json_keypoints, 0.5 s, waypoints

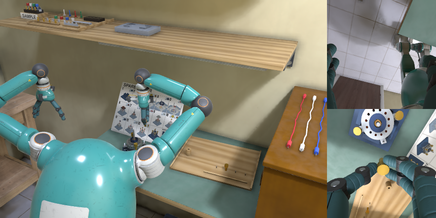R 398 -125 1083, 5 0 -100, 98 20 5, 8, tips 0 -13 145, 12 11 147, -12 12 146. L 320 341 1095, 0 0 -100, 0 -100 0, 126, tips 0 75 145, 12 -74 147, -12 -74 147. Camera -834 -500 1815, 86 20 -46, 22 -98 0
{"right": {"points": [391.4, -124.7, 1202.9, 384.1, -127.9, 1082.4, 411.2, -122.5, 1083.8], "thumb": [0.0, -13.4, 145.0], "index": [11.5, 10.7, 146.6], "middle": [-11.5, 12.1, 146.2]}, "left": {"points": [319.9, 341.3, 1214.5, 319.8, 268.4, 1094.4, 319.7, 414.5, 1094.6], "thumb": [0.0, 75.1, 145.4], "index": [11.5, -74.0, 146.6], "middle": [-11.5, -74.0, 146.6]}}

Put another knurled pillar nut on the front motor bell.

{"right": {"points": [356.6, -31.2, 1164.1, 354.6, -35.1, 1043.8, 368.8, -21.1, 1044.8], "thumb": [0.0, -6.6, 142.7], "index": [11.5, 4.9, 144.5], "middle": [-11.5, 6.2, 144.2]}, "left": {"points": [319.8, 341.5, 1214.7, 319.8, 268.5, 1094.7, 319.8, 414.6, 1094.7]}}
